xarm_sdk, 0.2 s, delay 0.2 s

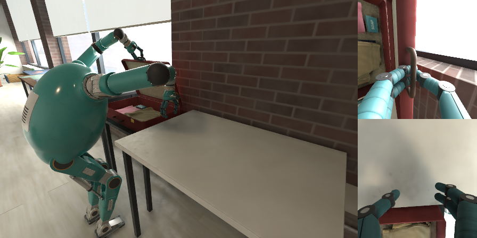R 411 -349 178, 0 0 -100, -100 -1 0, 69, tips 0 -44 146, 12 43 146, -12 42 146. L 550 108 480, 75 3 -66, 66 2 75, 0, tips 0 0 143, 12 -8 145, -12 -8 145. Base. Camera -260 -1086 552, 66 65 -38, 70 -71 0
right.set_servo_cartesian([411.3, -348.6, 178.1, 179.9, -0.3, -89.6])
right.set_gripper_position(467)
right.move_thumb(0.0, -43.7, 145.6)
right.move_index(11.5, 43.0, 146.4)
right.move_middle(-11.5, 42.4, 146.4)
left.set_servo_cartesian([549.8, 108.3, 480.2, 131.6, -0.4, 92.1])
left.set_gripper_position(0)
left.move_thumb(0.0, 0.0, 142.8)
left.move_index(11.5, -7.9, 144.7)
left.move_middle(-11.5, -8.1, 144.7)
base.move(0.0, 0.0, 0.0)

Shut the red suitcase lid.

right.set_gripper_position(471)
right.move_thumb(0.0, -44.5, 145.5)
right.move_index(11.5, 43.0, 146.9)
right.move_middle(-11.5, 42.8, 146.4)
left.set_servo_cartesian([544.8, 108.2, 478.6, 131.8, -0.3, 92.1])
left.move_thumb(0.0, -4.7, 140.4)
left.move_index(11.5, -5.5, 143.4)
left.move_middle(-11.5, -5.0, 143.4)
base.move(-0.1, 0.0, 0.0)
